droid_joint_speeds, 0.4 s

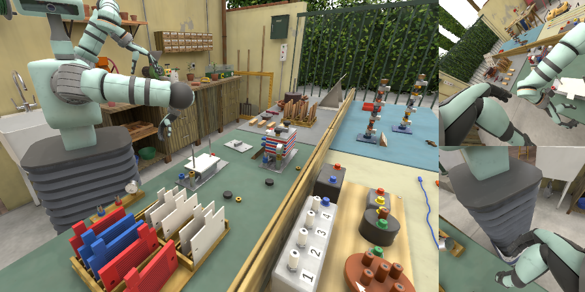R joints 75 39 -81 101 -110 113 115, 307 -122 167, -28 -67 -68, -50 71 -49, 38, tips 12 14 105, 18 65 105, 4 64 105. L joints 146 38 -85 120 -104 96 -97, 283 -46 452, -1 1 -100, -100 -3 1, 81, tips 13 10 103, 18 -89 104, 3 -90 105. Torso joints 317. Base. Camera 106 -1010 537, 43 79 -44, 87 -49 -3

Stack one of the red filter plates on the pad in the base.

[-0.57, 0.98, 0.67, 0.20, 0.82, -0.15, -0.07, 0.52, 0.000, 0.000, 0.000, 0.000, 0.000, 0.000, 0.000, 0.000, 0.000, 0.00, 0.00, 0.00, 0.01, 0.00, 0.00, 0.00, 0.00, 0.000, 0.000, 0.000, 0.000, 0.000, 0.000, 0.000, 0.000, 0.000, 0.000, 0.000, 0.000, 0.000]
